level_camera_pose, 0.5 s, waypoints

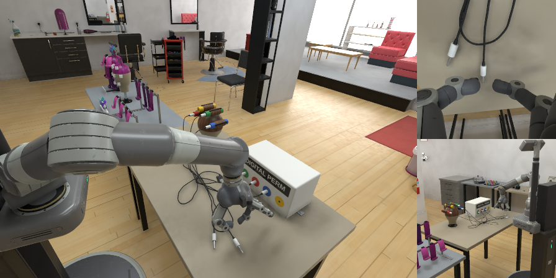R 116 646 494, 13 98 -15, 91 -5 42, 18, tips 0 -22 158, 30 125 157, 0 19 161, -30 125 157. Camera 724, 2 52 85, 100 -3 0
R529662374513598485591495542018t500500500i500500500m500500500r500500500

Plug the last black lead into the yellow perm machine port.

R529680373513598486588495547018t500499500
